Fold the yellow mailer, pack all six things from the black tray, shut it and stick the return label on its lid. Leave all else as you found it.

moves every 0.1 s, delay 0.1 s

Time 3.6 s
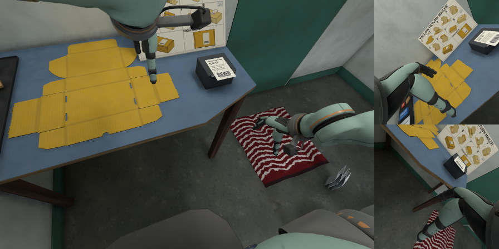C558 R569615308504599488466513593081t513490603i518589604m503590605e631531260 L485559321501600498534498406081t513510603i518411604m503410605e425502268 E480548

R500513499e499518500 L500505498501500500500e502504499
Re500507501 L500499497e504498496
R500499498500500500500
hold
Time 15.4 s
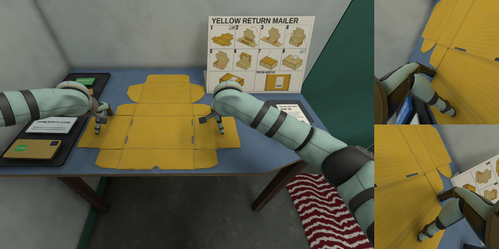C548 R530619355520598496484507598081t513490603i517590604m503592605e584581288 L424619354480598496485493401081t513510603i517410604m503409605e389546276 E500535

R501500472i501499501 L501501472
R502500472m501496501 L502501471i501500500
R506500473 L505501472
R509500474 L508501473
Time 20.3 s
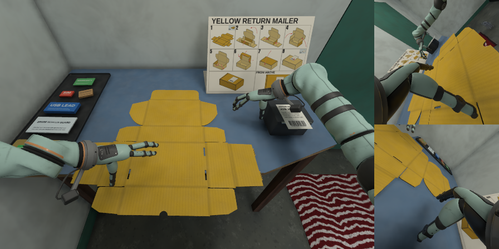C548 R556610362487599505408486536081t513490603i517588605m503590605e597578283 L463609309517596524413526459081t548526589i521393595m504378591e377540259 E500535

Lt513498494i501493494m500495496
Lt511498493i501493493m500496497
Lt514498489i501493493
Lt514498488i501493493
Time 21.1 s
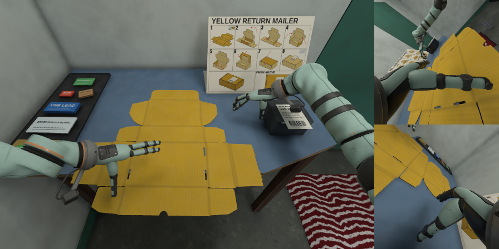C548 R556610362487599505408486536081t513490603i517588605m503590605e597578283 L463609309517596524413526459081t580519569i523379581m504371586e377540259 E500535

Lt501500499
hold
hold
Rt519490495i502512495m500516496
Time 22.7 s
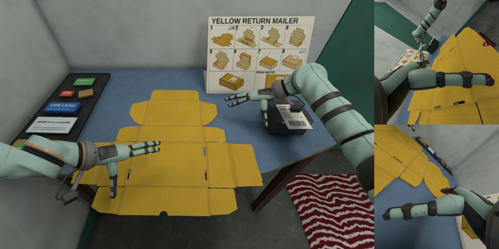C548 R556610362487599505408486536081t577481574i522611591m504629586e597578283 L463609309517596524413526459081t582518568i523380581m504371586e377540259 E500535

R500506498499499498500t512504485i500507493 L502517500503500499500
R499513497498499495500t511504484i501507493 L503531501505501497500
R497516497498500495500t510504484i501507493 L502527500504500497500
R498515497499500495500t508505486i501505494 L501517499
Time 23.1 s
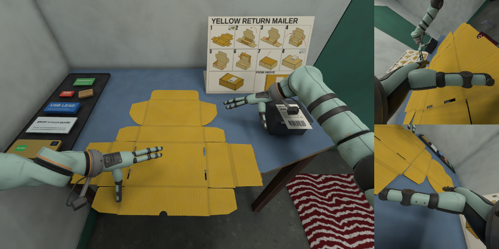C548 R556616361492600502407492535081t592488556i522618585m504629586e596579283 L464619310520594528413530460081t582518568i523380581m504371586e376552259 E500535

R499511496499500496500t507505485 L501510499501500500500
R500506497499500497500t504501486 L501507499
Rt502500491i500502497 L500507499t499501500
R500500499 L500507499
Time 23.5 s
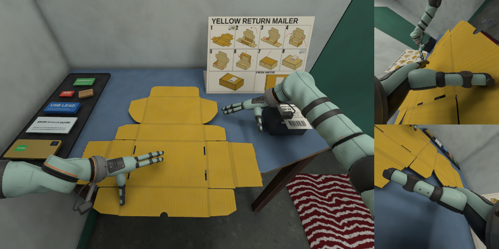C548 R556620361497600501406496535081t599494541i522619584m504629586e595580284 L464624310520594528413530461081t582519567i523380581m504371586e376557259 E500535

L500507499501500500500t498501501
L500506499t498500502
L500503499t498499503
Lt503496498
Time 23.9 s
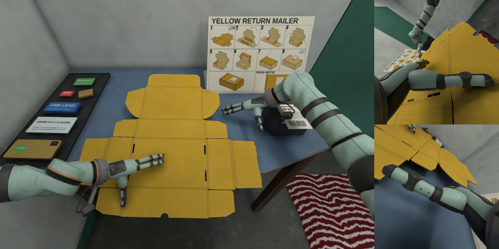C548 R556620361497600501406497535081t599494539i522619584m504629586e595580284 L464626310520594529413530461081t581519567i523380581m504371586e377559259 E500535

Lt504497498
Lt503498498
Lt503498497
R498499499500500501500 Lt502497498
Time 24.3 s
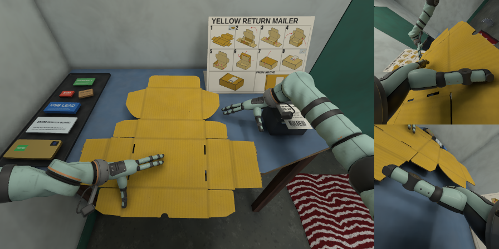C548 R556620361497600501406497535081t599494539i522619584m504629586e595580284 L464627310520594529413530461081t585516564i523380581m504371586e377559259 E500535

R487505500502499506500 Lt503497498
R474512500504499511500 Lt503498497
R468514500505499513500
R470511500506499513500 L501499499499500500500t498500503
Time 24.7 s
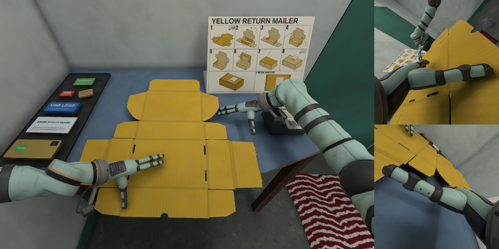C548 R545625361483598505407482533081t599494539i522619584m504629586e590586283 L464627310520594529413530461081t589513559i523380581m504371586e377559259 E500535

R482505500504500508500 L501501497493499503500t496501505
R494501499501501503500 L500504496488499506500t497501504
L500503496485499506500t500501500
Rm500500499 L500501496483499506500
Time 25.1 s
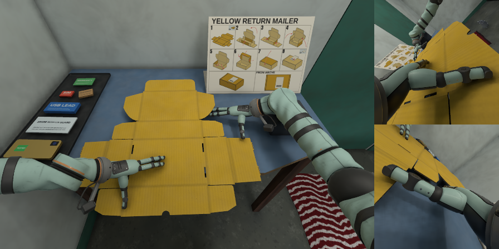C548 R540627362476597508409474533081t599494539i522619583m504628586e588589282 L464628308514598514412519456081t587514563i522379581m503369583e381551266 E500535

L500501497483500508500t500501500m501504504
Rm500502496 L499501498484501509500t501501498i500501502m502506506
Rm500505494 L499501499490500508500t502500496i501503505m503509510
Rm500507492 Lt503500495i501506508m504516517
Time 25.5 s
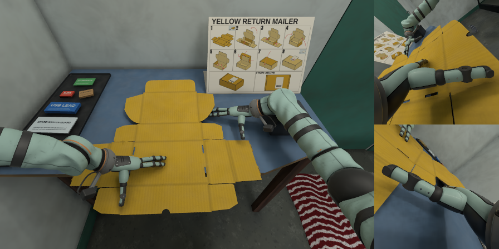C548 R540627362476597508409474533081t599494539i522619583m504627586e588589282 L463627308507600495412504454081t588514561i524377578m505366578e391535277 E500535

L500504498497500504500i499509510
Rm499504496 Li497506506m500515516e516490512
Rm499502498 Li496503503m498514515
Rm499499502 Li494502501m496513514
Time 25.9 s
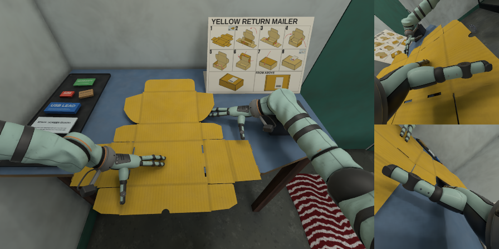C548 R540627362476597508409474533081t599494539i522619583m503632582e588589282 L463627308508600495412504454081t591511560i524379581m506368581e392533278 E500535

Rm499496505 Li493504502m494512513
Rm500494506 Li494504504m493512513
Rm502498501 Li496505505m493511513
Ri501505494m503502497 Li500505507
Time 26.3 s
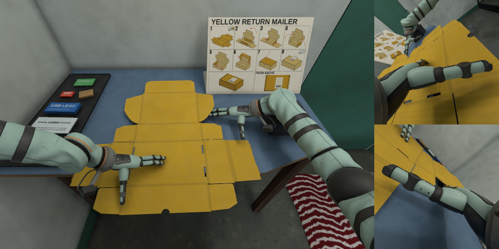C548 R540627362476597508409474533081t599494539i522619583m502625590e588589283 L463627308508600495411504454081t591511559i519379580m503367580e393533278 E500535

R496498501501499501500i501506492m504505493 Li503506508m495513515
R483497507501496502500i501506492m505508490 Li506506508m497517518
R470495511501494503500i501505492m503508490 Li508507508m498516517
R465489509502493504500i502505491m501505494 Li510507507m501513515
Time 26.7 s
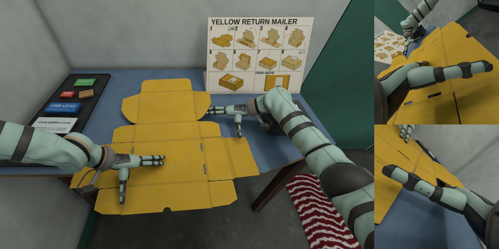C548 R534627365473596508408472528081t599494539i522623578m507632581e580587287 L463626308508600495412505454081t591511559i522380583m502368582e392532277 E500535

R467481504502492505500i502505491m497500500 Li511502501m502511512
R473471495502489504500i504505491m495495507 Li509498495m503509510
R479465487501487502500m497495507 Li503495492m502504506
R485463482500485499500i505504491 Li494494492m501501502
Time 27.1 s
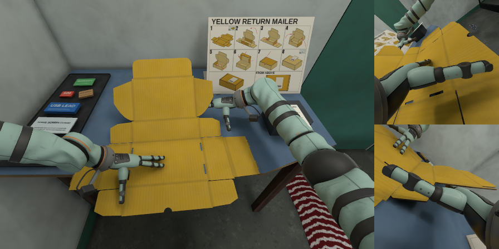C548 R522616364467594505407466513081t599494539i524625575m503630584e575583290 L463627308508600495412505453081t591511559i531380581m505368582e392533277 E500535

R491463478500484496500i503504492 Li486493491m500500499
R496467472500486493500i501503494 Li485494491m499500500
R499473467500488491500i498502497e518493499 Li485495490m497501502
R502483463500491490500i496500500 Li498502502m494503504
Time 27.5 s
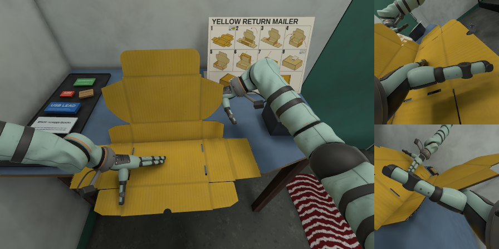C548 R520602352476597499403476493081t599494540i524627572m503629586e580579291 L463627308507600494412503453081t590512559i516372571m505364575e393533277 E500535

R503496461500493490500t500501500i496498504 Li505506509m494506509
R502514467500495491500t500501499i497493510 Li507507510m495511515
R502526472500498492500t501503497i500488515 Li508507509m496516519
R502525471500502491500t501502497i504485516 Li510511512m498516519
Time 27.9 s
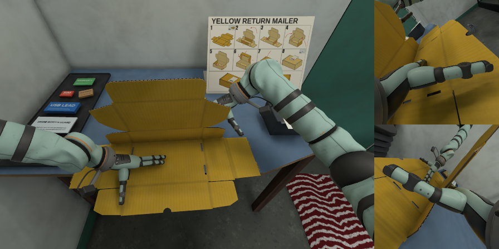C548 R521607337490599499401490487081t599495538i518623579m503629586e589583286 L463627308506600494411503454081t591512559i520377577m502365577e393532278 E500535

R504518474500505491500t500500501i509485514 Li511511512m499516518
R511510495500506495500t500498502i512488510 Li509511511m500517518
R521507518499505499500i514491506 Li504511511m501517518
R531510527499502501500i513497501 Li498510510m501517517
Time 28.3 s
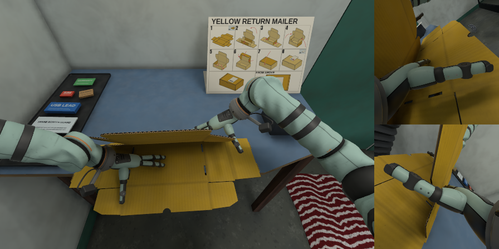C548 R526612335497600499400497496081t600497541i527614588m503629586e593585283 L464626308508600495412504453081t590512559i528381582m504368581e393532278 E500535

R538514527500500501500i507505494 Li493509508m500517517
R541515520501500501500i498511488 Li488504504m499518517
R539513512501501501500i487513484 Li484502501m498518517
R534509501501502500500i485510486 Li484502500m498518517
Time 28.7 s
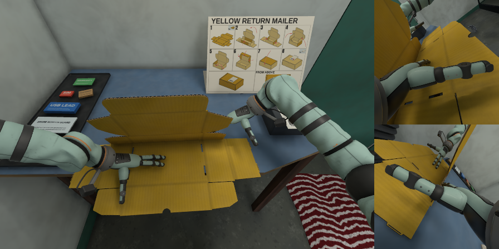C548 R543619344494600499400494497081t600498541i526624576m503629586e595585281 L464626308508600495412505454081t590512559i521380582m503368582e392532278 E500535

R525502491501503499500i484503493 Li487502499
R511492481500504499500i488495506 Li496501500m499518517
R496483475500503500500i498486517 Li507500501m500518517
R484482475500502500500i508487517 Li516500501m501518517
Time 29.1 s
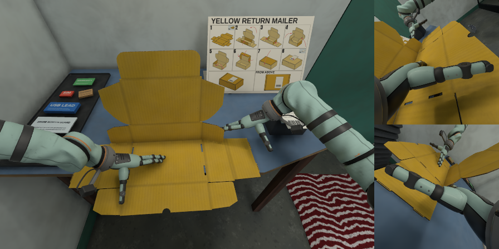C548 R548617337494600500400494503081t600497541i511624576m501628587e604585274 L463626308508600495411505454081t590512559i514380580m503368582e392532278 E500535

R475485479500502500500i510494509 Li516501502
R469490484499503500500i514501499m502501499 Li516503502m501518517
R466494490499504500500i512505494 Li511504502m500518517
R465501497500506501500i503503496m503502497e483510508 Li503503503m499518517
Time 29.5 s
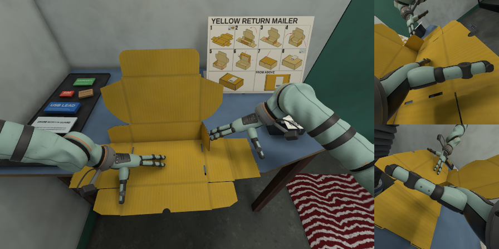C548 R536612330495600500400495508081t600497541i526619583m502628587e604586274 L463626308508600495412504453081t590512559i533380581m505368581e392532278 E500535

R466507503500509501500i497502498m504503496e479514507 Li491501503m498518517
R470515509500510500500m504503495 Li484501504m497518517
R478516512500508500500m502502497 Li484502504m497517517
R496504506500501500500m499500500 Li484503503m497517517
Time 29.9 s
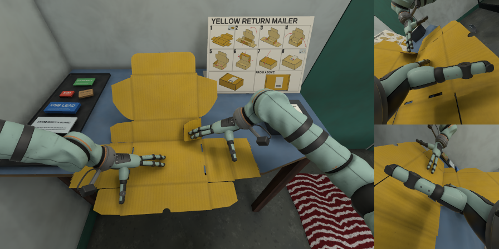C548 R523618333495600500402495521081t600497541i523621581m507631582e595591277 L464626308508600495411504454081t590512558i522379581m503368581e393532278 E500535

R513490499501494500500m495498503 L499507497497500504500i486504502
R524483496501491500500m492495507 Li490500498m499518517
R529483496500490500500m491493508 Li499496493m500518517
R533488498500492500500m494493508 Li510494493m502518517
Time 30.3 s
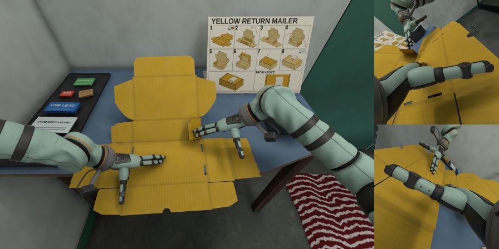C548 R532613332495600501401494510081t600497541i523621581m500627588e601587277 L463626308508600495411505454081t590512558i512379580m502368581e393532278 E500535

R535494496500495501500m501500500 L499505498i517495493m503517517
R533499481500498504500m505503496 L500495497496499504500i517497494m503517517
R529503464500500506500m506504495 L500487498496500503500i505502502
R527504457500501507500m504504495 L501486500498504503500i497503505m499518516e545457516
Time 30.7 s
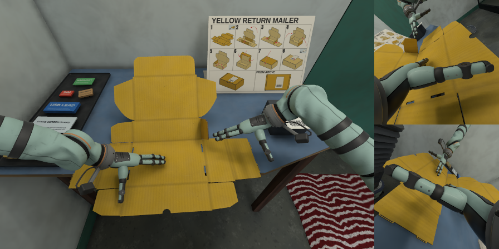C548 R547612323489599501401489506081t600496541i523621581m502626590e613586264 L464623308507599493411503454081t590512558i529376576m506375590e399524279 E500535

R526506456500501508500m502504495e525512451 L502490503498509503500i494502504m497512510e536473513
R522511456500501509500 L502495504497515502500i496501501m495499499e528488512
R518516457500502510500 L500498506498518502500i498501501m495485486e524496512
R513520457500503512500 L501498508498519501500m497483483e521501512
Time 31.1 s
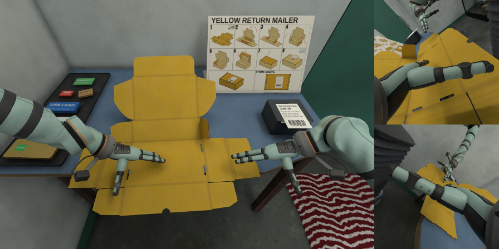C548 R556617305475597503403475508081t600496541i523621581m504627588e622592241 L464620310503599490404501473081t590513558i523379581m501379594e409516283 E500535

R509523457500503512500m500503496 L502498508499519500500m501487486e517504511
R507523461500503511500 L502501506499517500500m503497497e511510510
R505519467500503510500 L501504505499513501500m503502502e507513509
R502511481 L500508504500508500500m502504504e502513507
